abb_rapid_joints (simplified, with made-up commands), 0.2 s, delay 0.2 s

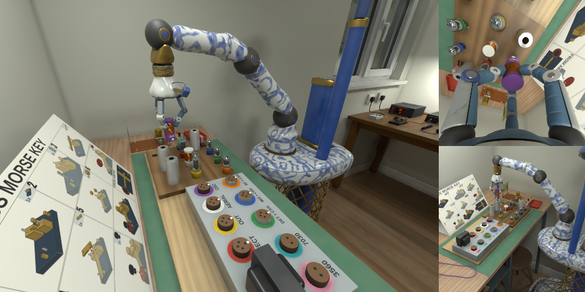R joints -1 39 17 47 -12 96 16, 608 81 216, -1 -2 -100, 100 -3 -1, 27, tips 0 -20 145, 19 12 145, -19 11 145. Torso joints 576. Base. Camera 698 700 434, -36 -82 -44, -92 39 1
MoveAbsJ [-1.2,38.9,17.4,46.5,-11.6,96.3,15.6], v10, fine, tool0;
g_MoveTo 27.2;
Set_thumb [0.0,-20.2,145.0];
Set_index [19.0,11.5,145.0];
Set_middle [-19.3,11.4,145.4];
Set_torso [576.2];
Set_base [0.0,0.0,0.0];

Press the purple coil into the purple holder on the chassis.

MoveAbsJ [-4.5,38.1,27.3,51.2,-16.7,94.2,-8.2], v300, fine, tool0;
g_MoveTo 25.5;
Set_thumb [0.0,13.6,122.2];
Set_index [-20.7,-11.6,109.2];
Set_middle [21.8,-13.5,107.5];
Set_base [0.0,0.1,0.0];
